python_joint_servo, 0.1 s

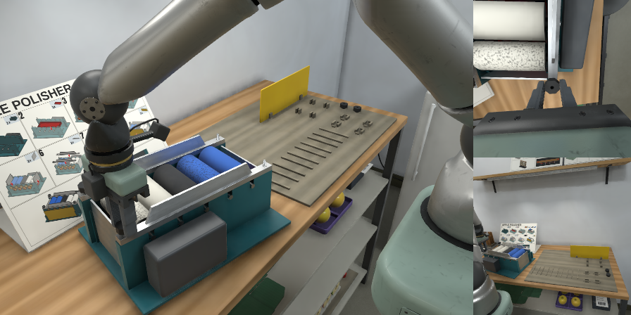R joints -40 41 -1 86 1 53 134, 496 375 974, 0 0 -100, -100 9 0, 27. Torso joints 574. Base. Camera 36 661 1408, 53 -68 -52, -79 -61 0
arm.servo_j([-0.694, 0.723, -0.009, 1.496, 0.011, 0.919, 2.345])
arm.gripper.move(0.027)
torso.move(0.574)
base.move(0.000, 0.000, 0.000)

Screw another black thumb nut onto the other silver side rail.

arm.servo_j([-0.694, 0.723, -0.009, 1.496, 0.011, 0.919, 2.344])
arm.gripper.move(0.040)
